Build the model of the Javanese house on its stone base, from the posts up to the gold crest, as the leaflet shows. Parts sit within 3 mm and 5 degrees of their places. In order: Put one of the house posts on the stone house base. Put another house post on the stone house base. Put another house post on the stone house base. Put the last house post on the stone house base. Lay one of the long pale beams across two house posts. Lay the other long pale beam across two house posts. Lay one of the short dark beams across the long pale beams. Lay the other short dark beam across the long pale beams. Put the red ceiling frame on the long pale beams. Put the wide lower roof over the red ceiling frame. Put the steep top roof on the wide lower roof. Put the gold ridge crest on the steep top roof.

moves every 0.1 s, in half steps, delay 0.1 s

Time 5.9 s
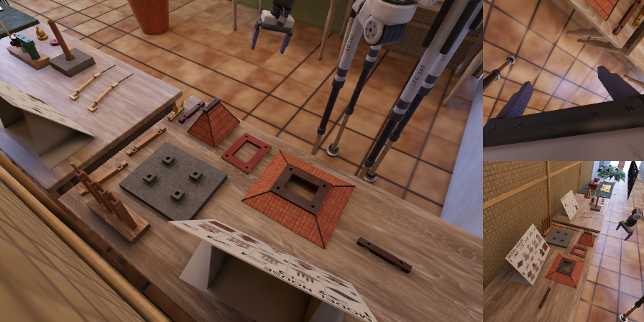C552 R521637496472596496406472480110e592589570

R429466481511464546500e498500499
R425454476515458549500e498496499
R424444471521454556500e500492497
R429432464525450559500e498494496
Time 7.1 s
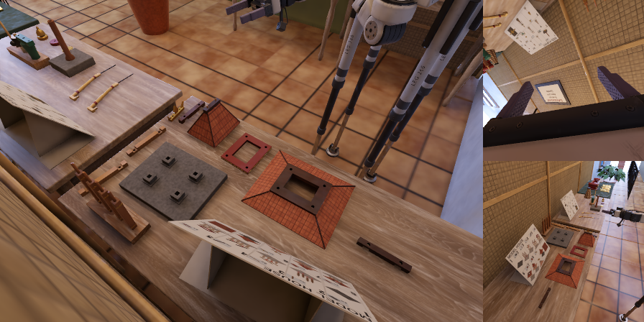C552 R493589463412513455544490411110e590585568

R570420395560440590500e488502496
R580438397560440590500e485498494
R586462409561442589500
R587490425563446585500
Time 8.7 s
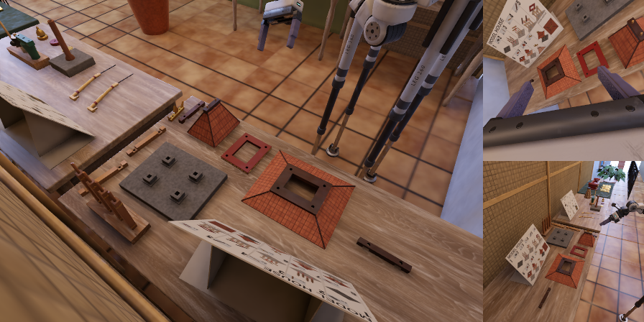C552 R523605442477569432437543564110e579580560

R467518548538492523500e493494492
R473510542531496518500e496494495
R476506535525496514500e498494496
R482504527517498510500e498496496
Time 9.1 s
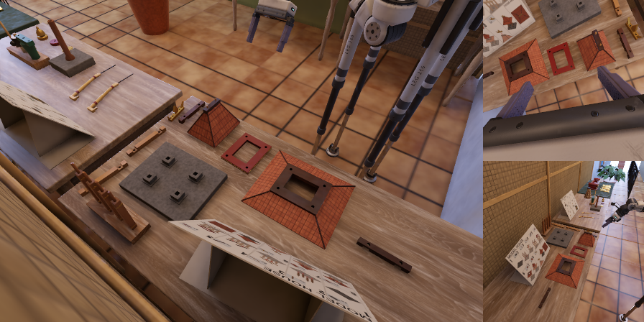C552 R515610454467582454427508568110e578579559

R488502516512498507500e498498499
R494500508
R499500502502500501500
hold
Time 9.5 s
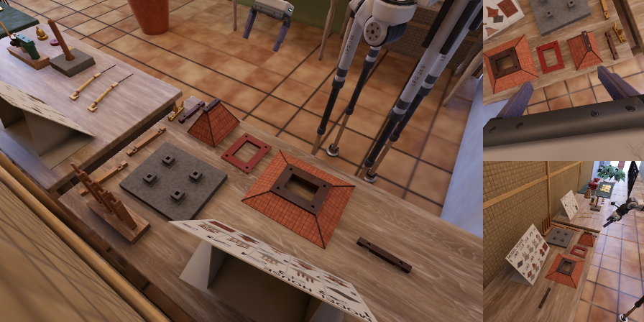C552 R513610457464584459426500567110e577578558

hold
hold
Re494508501
Re486522502
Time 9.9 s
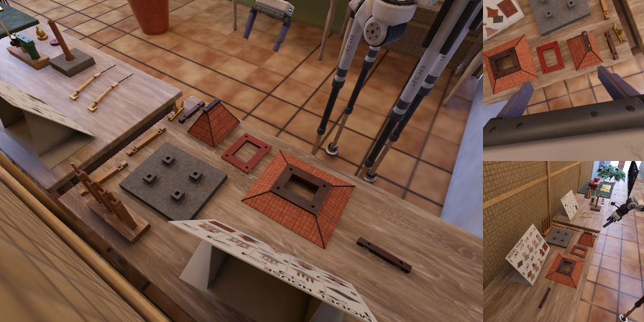C552 R513610457463584459426500567110e577578558

Re484526501
hold
hold
hold
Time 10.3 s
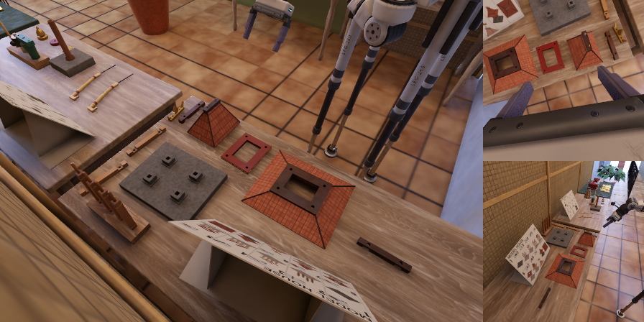C552 R513610457464584459426500567110e575582559

B503499500
B511497501
B522493501
B533490501
B542487502
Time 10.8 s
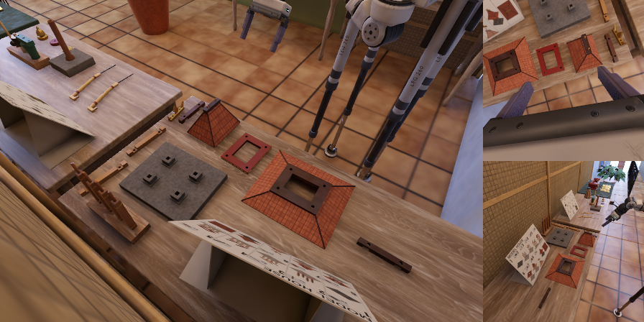C552 R509610455463584459426500567110e571582556

B550485503
B556484503
B560483502
B562481502
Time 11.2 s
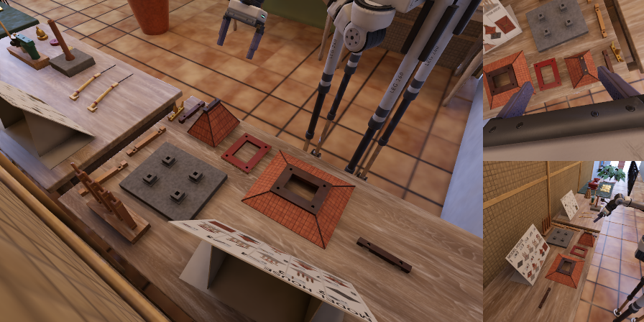C552 R490610444464584459425500566110e551582546

B563481503
B561482503
B557483503
B551485503
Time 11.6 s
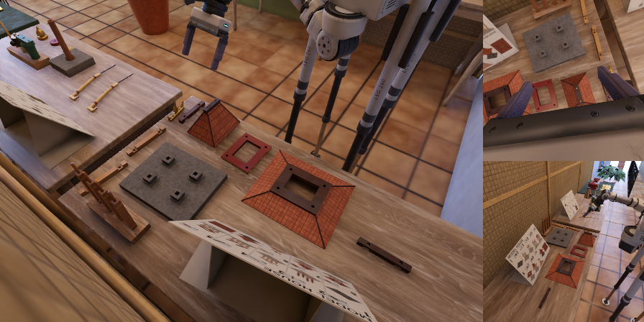C552 R464610431464584459425500566110e525582533

B544487502
B536489501
B526492501
B516495501
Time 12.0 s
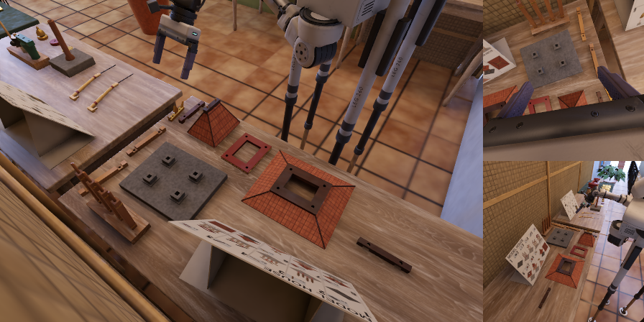C552 R447610421465584459424500565110e506582524

hold
hold
hold
hold
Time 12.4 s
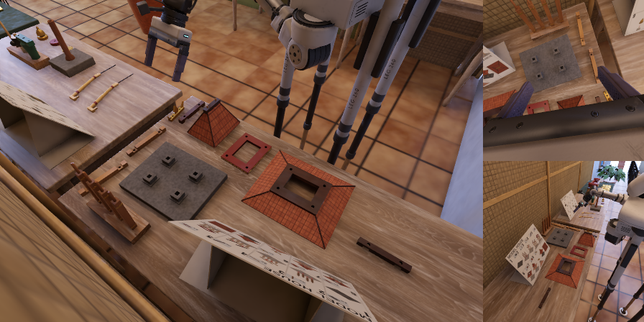C552 R442610418465584458424500565110e502582522

hold
hold
hold
E504500
E523499
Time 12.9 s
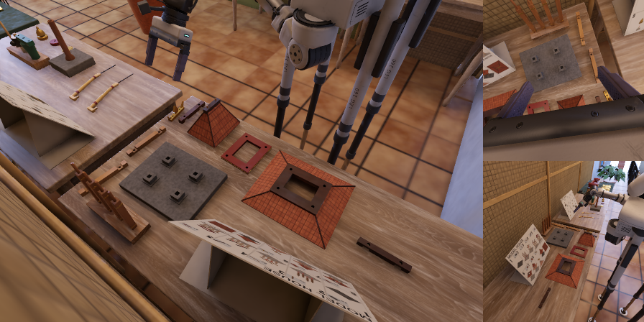C552 R442610418465584458424500565110e502582522

E552497
E576496
E580495
E562496
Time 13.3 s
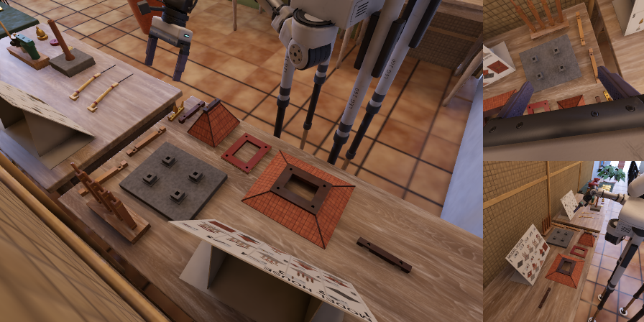C552 R442610418465584458424500565110e502582522

hold
hold
hold
hold
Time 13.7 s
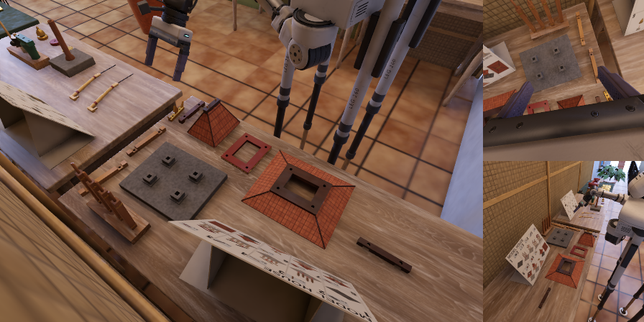C552 R442610418465584458424500565110e502582522

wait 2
R499500498500500500497
R498506488
R494512473500500500487
R488522450498498501500
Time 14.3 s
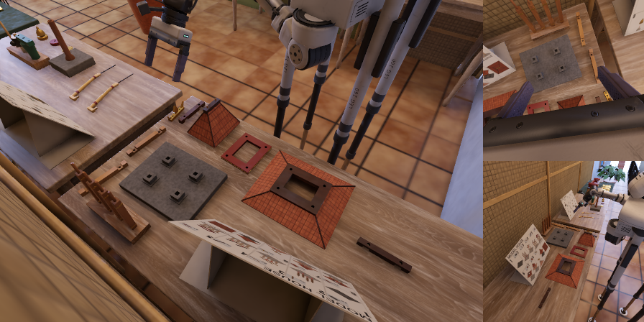C552 R442611417465584458424500565110e501582521

R482532427499496503475
R480538411
R479542404498498501488
R477542401497496502500e427532426
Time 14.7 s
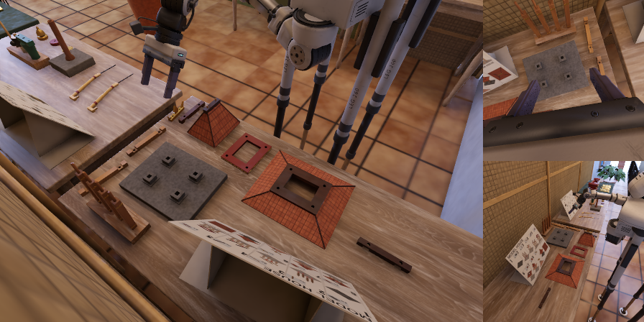C552 R438617403465583458423500564085e491580511

R477542401497496504488e428544425
R477546401499496503500
R477544401499496503488
R477542401497498504500
